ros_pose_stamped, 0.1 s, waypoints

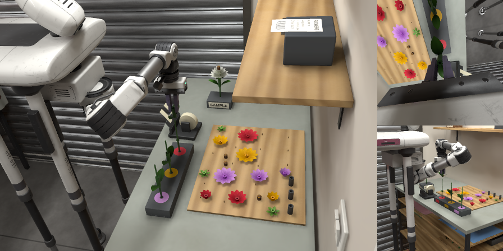R 503 68 253, 1 -10 -100, -100 -4 -1, 14. Base. Camera 910 -976 997, -26 76 -60, 96 25 -10
pose: {position: {x: 0.5026, y: 0.0683, z: 0.2534}, orientation: {x: 0.719, y: -0.693, z: 0.037, w: 0.032}}
gripper: {position: 0.0137}
base: {forward: 0.0000, left: 0.0000, turn_left: 0.000}

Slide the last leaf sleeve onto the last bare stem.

pose: {position: {x: 0.4991, y: 0.0681, z: 0.2454}, orientation: {x: 0.713, y: -0.699, z: 0.033, w: 0.034}}
gripper: {position: 0.0099}
base: {forward: 0.0008, left: -0.0002, turn_left: 0.000}
